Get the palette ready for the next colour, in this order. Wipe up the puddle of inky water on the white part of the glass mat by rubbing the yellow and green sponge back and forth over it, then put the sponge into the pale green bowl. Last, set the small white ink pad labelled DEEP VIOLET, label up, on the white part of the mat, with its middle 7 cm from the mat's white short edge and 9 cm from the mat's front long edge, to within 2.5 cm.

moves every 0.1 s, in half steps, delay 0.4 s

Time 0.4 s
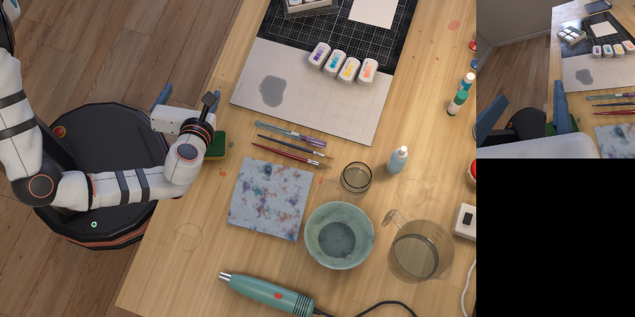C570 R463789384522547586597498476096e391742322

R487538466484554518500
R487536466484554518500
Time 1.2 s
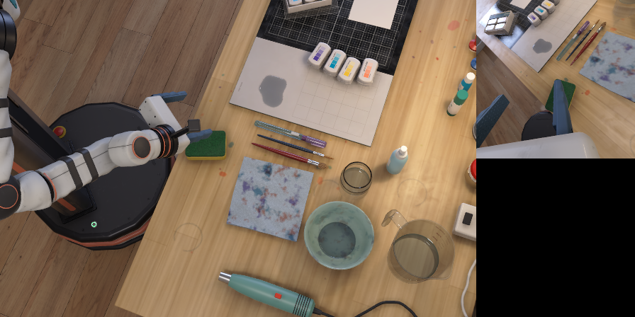C570 R458803370558569544555506417096e378731314

R496530492489532522500
R497518497493520515500
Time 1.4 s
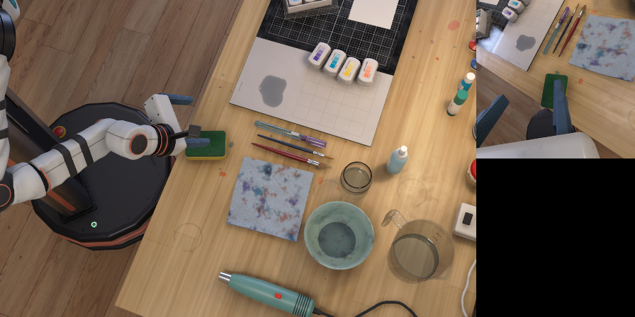C570 R456809365558578525533506406096e371739318

R498506499
R500500500499502502500
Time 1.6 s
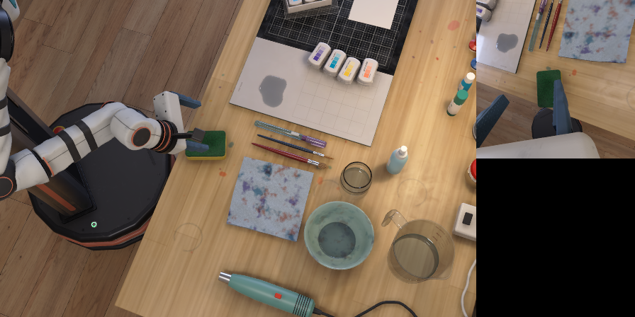C570 R455813364552585511515504401096e368749327

hold
hold
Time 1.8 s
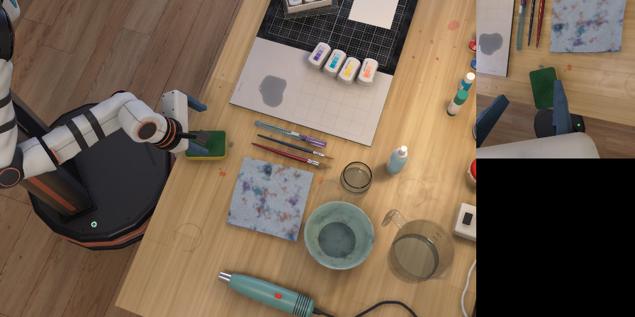C570 R455816363548588504506501400096e367756335

R500504503
R500516503e499514502
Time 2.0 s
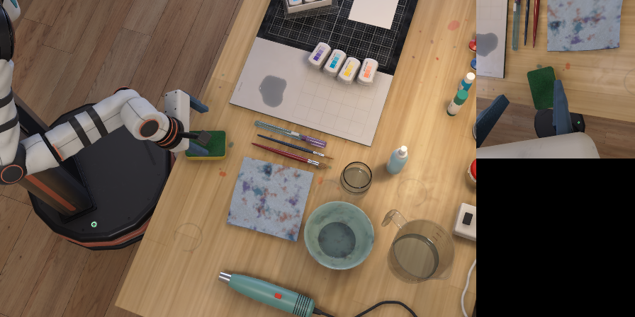C570 R454816363545589501503500400096e368757337

R499534502e500530500
R499546502e499540502
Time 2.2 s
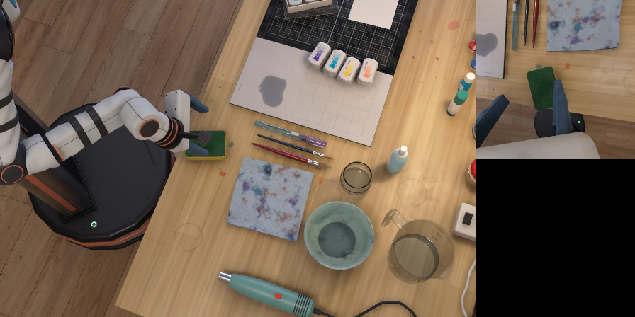C570 R454816362545589501503500400096e368758337

R500546503e500542503
R500542503e500540500
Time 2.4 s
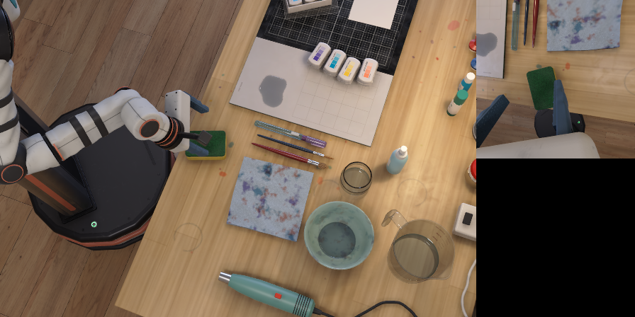C570 R454817363545589501503500400096e368758337

R499536502e501538496
R499524502e502532488
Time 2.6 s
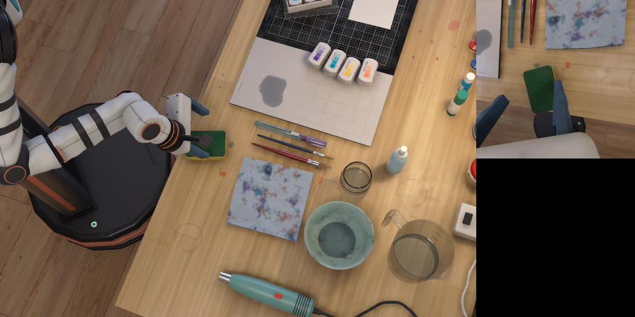C570 R454822363545589501503500400096e368761338

hold
R502502501
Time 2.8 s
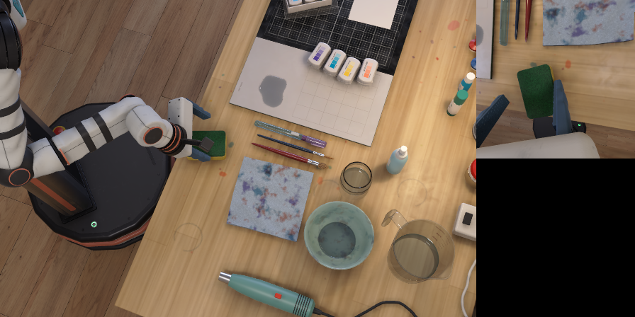C570 R454827363545589501503500400096e367766339

hold
hold
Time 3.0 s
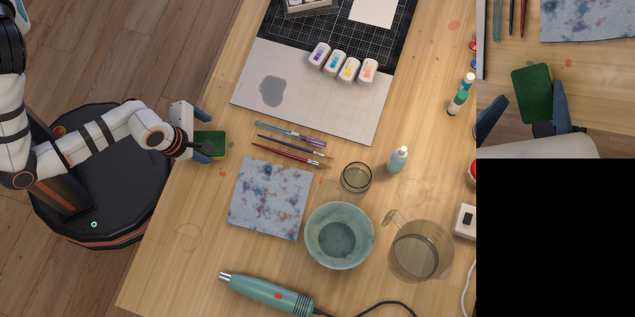C570 R454830363545589501503500400096e367771338

hold
R499500502500500500460
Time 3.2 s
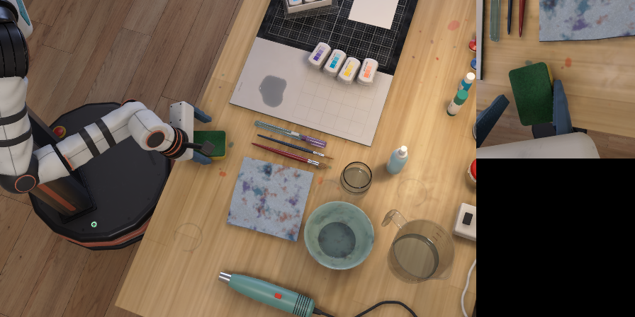C570 R454832363545589501503500400096e368773337

R499500502500500500460
R500500503500500500460
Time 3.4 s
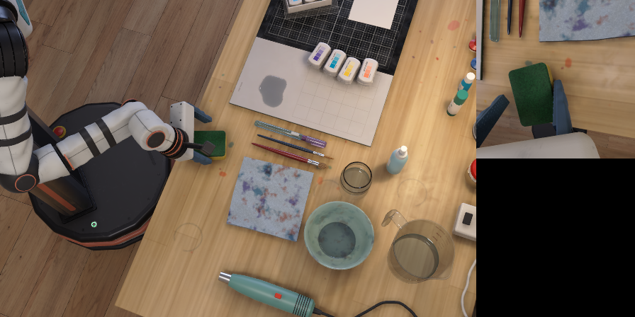C570 R454832363545589501503500400096e368773337

R500500503500500500460
R499500502500500500490
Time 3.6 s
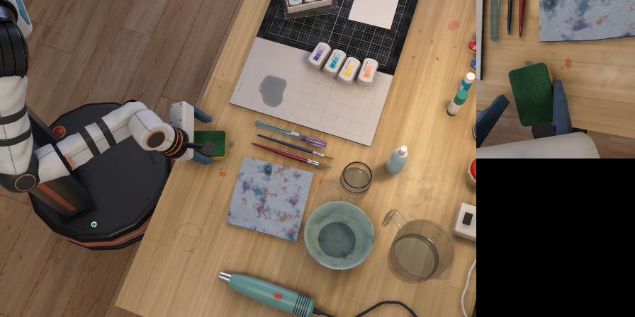C570 R454832363545589501503500400096e368773337

R500500500500500500493
hold
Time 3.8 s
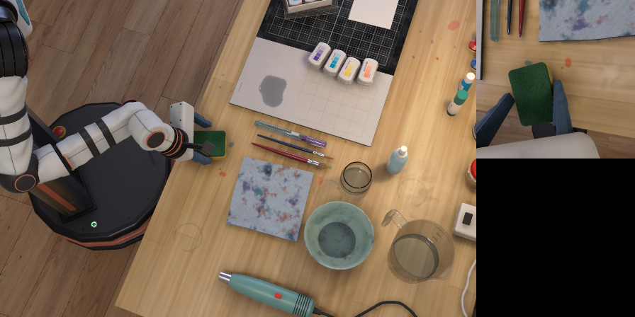C570 R454832363545589501503500400071e368773337

hold
hold
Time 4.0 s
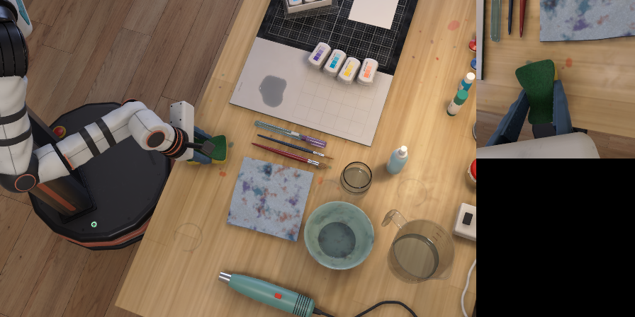C570 R454832363545589501503500400046e368773337

hold
R500496500
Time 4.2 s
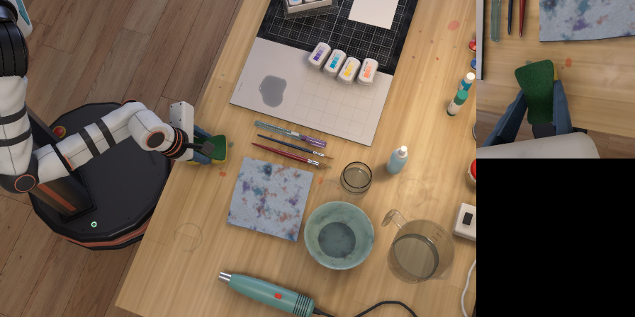C570 R454831363545589502503500400050e368772337

R500476500
R505456510
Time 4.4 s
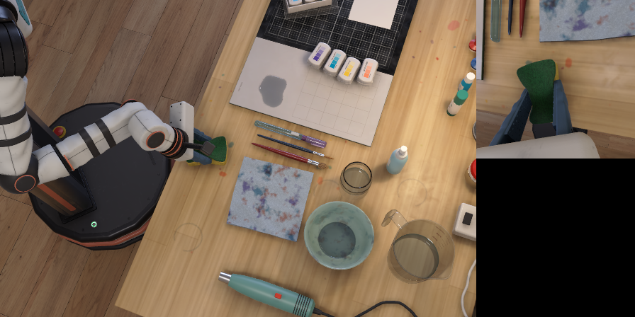C570 R454831363545589502503500400042e368772337

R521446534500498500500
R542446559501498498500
